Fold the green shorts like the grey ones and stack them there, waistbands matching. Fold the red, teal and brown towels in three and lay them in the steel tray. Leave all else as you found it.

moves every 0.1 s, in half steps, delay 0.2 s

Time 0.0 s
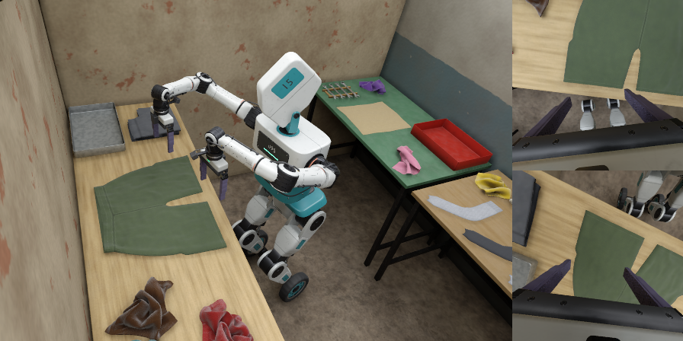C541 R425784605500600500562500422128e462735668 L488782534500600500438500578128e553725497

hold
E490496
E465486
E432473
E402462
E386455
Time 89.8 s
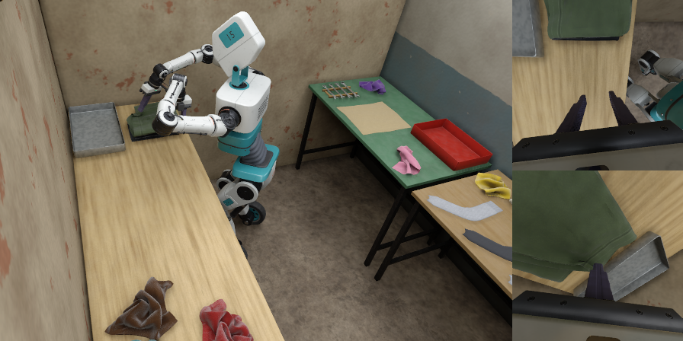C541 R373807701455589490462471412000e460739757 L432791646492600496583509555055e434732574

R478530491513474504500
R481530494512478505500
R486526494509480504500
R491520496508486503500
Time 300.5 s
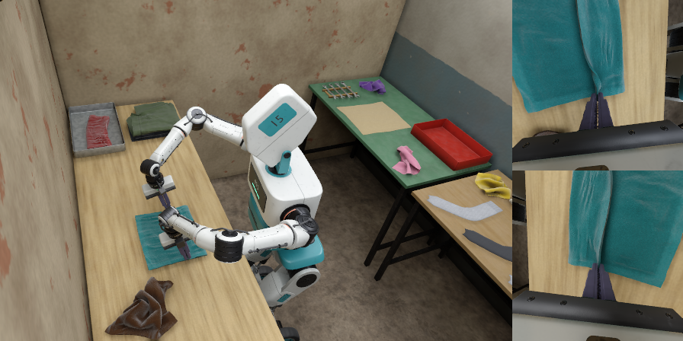C541 R440828543523597509411524462003e464739597 L470828481522597509589476538003e509738428

R498502500500500498500 L498500500
hold
hold
R498502500500500502511 L498502500500500500510
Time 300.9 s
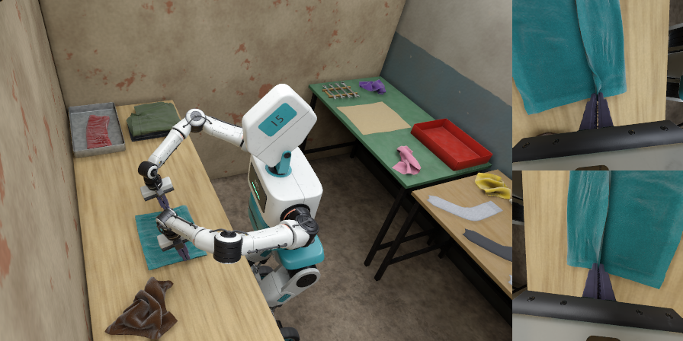C541 R439830542524597510411526462003e463741595 L469830480523597510589474538003e508739428

R494502499499500504523 L495502497498500501522
R491502496499500506500 L491502496497500505500
R489500495496500507530 L489500495498500508529
R487500495496500509500 L487500495496500507500
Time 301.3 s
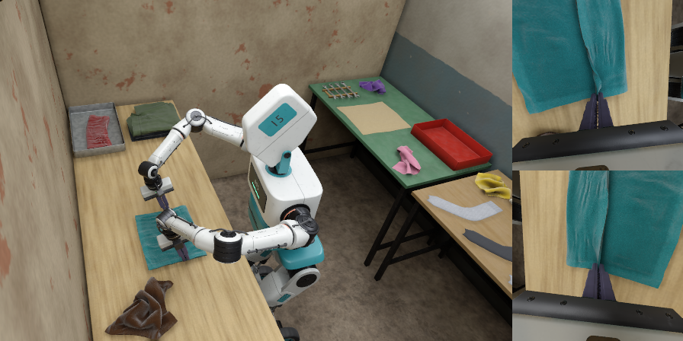C541 R438830542522597509411524462007e463741595 L468830480522597509589476538003e508739429

R484500492496500509503 L483500494496500509518
R482500491496500507500 L481500493496500509500
R480498491496500507504 L480500489496500507504
R478498490498500508500 L478498490499500506500
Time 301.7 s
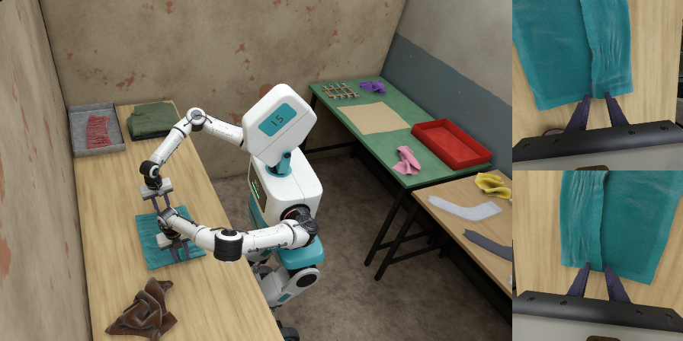C541 R435830541516599507409517461036e463740596 L465830479515599506591483539036e508738429

R476498490499500506504 L476498490499500506504
R472496489499500504500 L471496491e495498511
R468492488499500504500 L465492491499500504500
R463486484e497500472 L458486487
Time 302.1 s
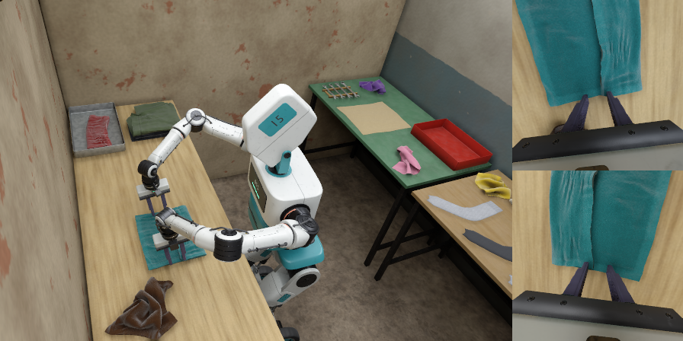C541 R431830539511599505409512461044e463740595 L460830477511599505591488539044e508738429

R455482480e496500460 L452482486
R450486477 L445484482
R448490478500500500503 L441488481
R448496478 L442496483
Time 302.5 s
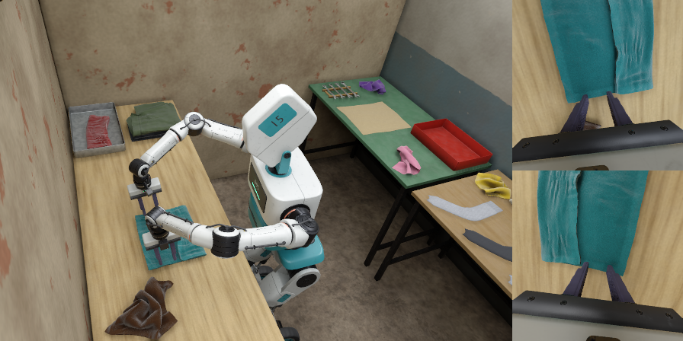C541 R421826535510599504409511461044e462741588 L450826473510599505591489539044e506739433

R452502479 L448504485
R463508484500500502500 L460508488
R474510489 L471510493
R485506494 L485506496
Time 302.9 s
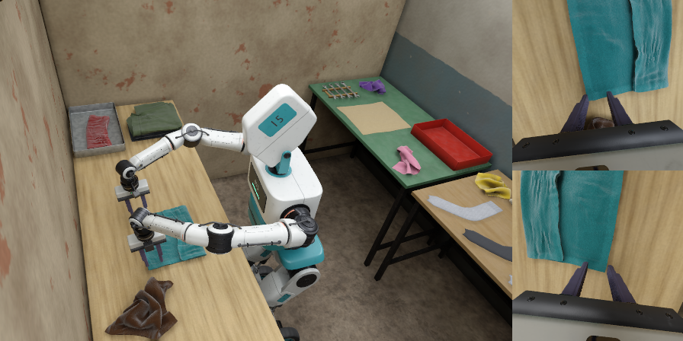C541 R410826530511599504409511461047e461746575 L438826470510599505591489539044e501745441

L494502499
hold
hold
hold
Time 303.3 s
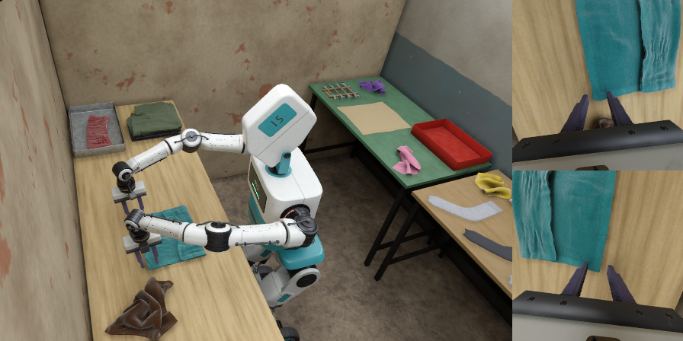C541 R408827529510599504409511461047e461749570 L435827469510599505591489539044e499748444

hold
R502506500 L500506500
R502514500 L500514500
R501522502 L500522500e499504504
R503526505 L500526500
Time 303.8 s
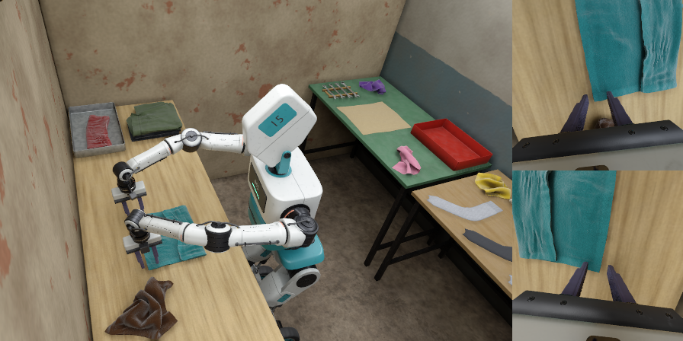C541 R408828529510599504409510461047e461749571 L435828469510599504591489539044e499748444

R503524505 L500522500
R501516502 L500516500
R502508500 L498508500
L500506502
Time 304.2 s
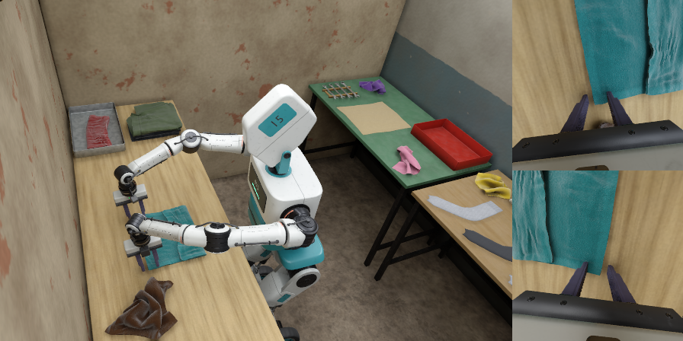C541 R408833530510599504409510461047e460751572 L435833469510599504591489539044e499750445

L500506502500500500503
hold
hold
hold
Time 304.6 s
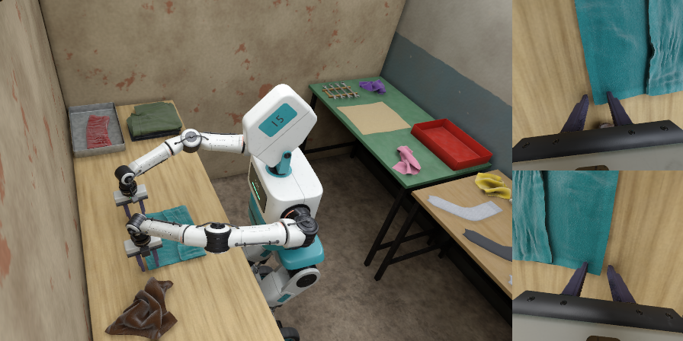C541 R408833530509600504408510461047e460751572 L435833469509599504591490539044e499750445

hold
hold
R500506500500500498493 L498506500500500500493
hold
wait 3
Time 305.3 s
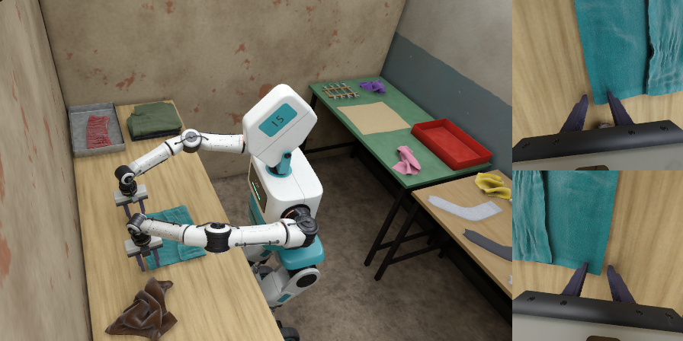C541 R408833530509600504408510461047e460752572 L435833469509600504591490539041e499750445

hold
R504506501500500498493 L500504500500502498494
R506506501 L503504503
R509504504500500498492 L507504504500500500492
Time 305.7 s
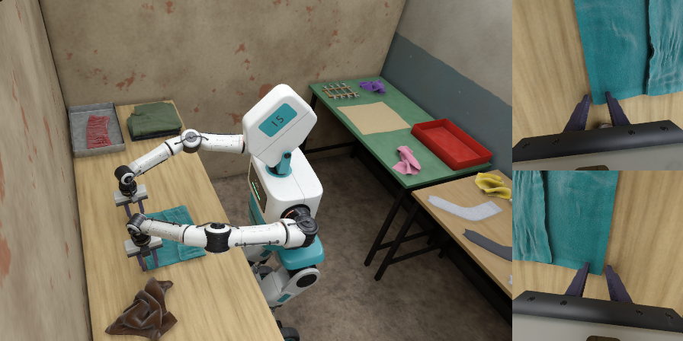C541 R408833530509600504408510461040e460752572 L435833469509600504591490539039e499750445

R513504505 L509504504
R511504505500500498494 L509504504500500498494
R508504502 L507504504
R508504502500500500493 L508504502500500500493
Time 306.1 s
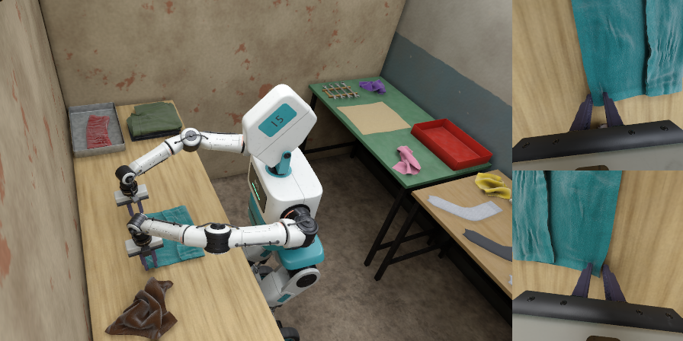C541 R409833530509600504408510461025e460751574 L436833469509600504591490539025e499750444

R507504504 L510504502
R507504504500500500494 L508504502500500500493
R507504504500500498494 L507504504500500498493
R507506504 L507504504
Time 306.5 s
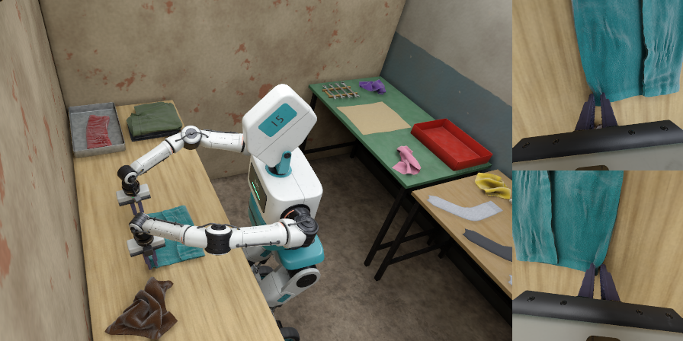C541 R411833531509600504408510461012e460750576 L437833470509600504591490539013e500749442

R509504504 L509504504
R507504504500500500500 L508504502
R503506503 L504504501500500500490
L502504500
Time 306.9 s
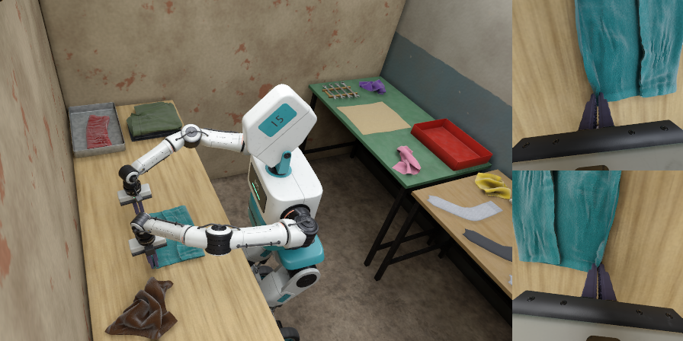C541 R413833531510599504408510461004e460749578 L439833471510599504591489539005e500748441

hold
hold
R503496503 L502496500
R505488503500500500500 L504486501
R507474504500500502500 L507474504499500504500
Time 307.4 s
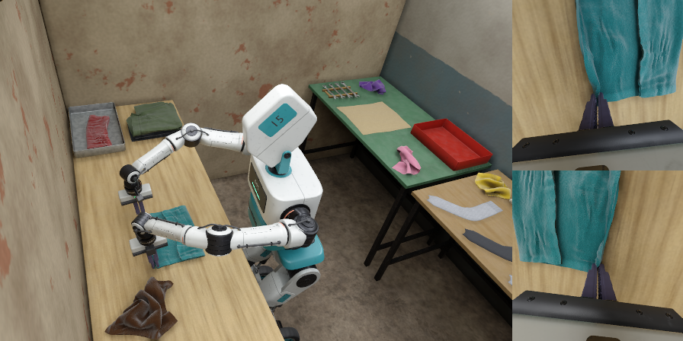C541 R413833531509599504408510461004e460749579 L439833471509599504591490539004e500748441

R511462505499500504500 L511462505499500506500
R520456509498500508500e509456539 L519456507497500505500e517454484
R528458513496500509500e514452551 L526458511496500507500e520450480
R535464515496500509500 L533464515496500509500e525454475
